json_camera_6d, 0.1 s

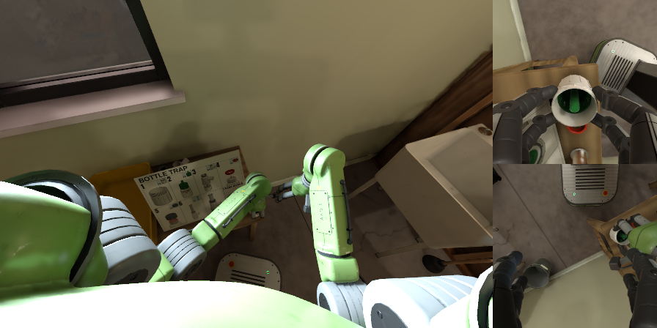R 190 129 654, 0 53 85, -98 -16 10, 126, tips 18 -74 147, 18 74 147, -18 74 147, -18 -74 147. L 41 205 831, 0 53 85, 16 84 -52, 41, tips 19 28 146, 18 -29 146, -18 -26 146, -18 26 146. Base. Camera 1676, 0 -53 -85
{"right": {"position": [0.190, 0.129, 0.654], "rotation": [-0.192, 0.833, -0.519, -0.981, -0.163, 0.101], "gripper": 0.126, "thumb": [0.018, -0.074, 0.147], "index": [0.018, 0.074, 0.147], "middle": [-0.018, 0.074, 0.147], "ring": [-0.018, -0.074, 0.147]}, "left": {"position": [0.041, 0.205, 0.831], "rotation": [0.988, -0.135, 0.081, 0.157, 0.839, -0.521], "gripper": 0.041, "thumb": [0.019, 0.028, 0.146], "index": [0.018, -0.029, 0.146], "middle": [-0.018, -0.026, 0.146], "ring": [-0.018, 0.026, 0.146]}, "base": [0.000, 0.000, 0.000]}

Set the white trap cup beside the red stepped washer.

{"right": {"position": [0.190, 0.129, 0.654], "rotation": [-0.192, 0.834, -0.518, -0.981, -0.163, 0.102], "gripper": 0.126, "thumb": [0.018, -0.074, 0.147], "index": [0.018, 0.074, 0.147], "middle": [-0.018, 0.074, 0.147], "ring": [-0.018, -0.074, 0.147]}, "left": {"position": [0.040, 0.208, 0.836], "rotation": [0.988, -0.135, 0.080, 0.157, 0.839, -0.521], "gripper": 0.026, "thumb": [0.018, 0.014, 0.143], "index": [0.018, -0.008, 0.140], "middle": [-0.018, -0.007, 0.140], "ring": [-0.018, 0.008, 0.140]}, "base": [0.000, 0.000, 0.000]}
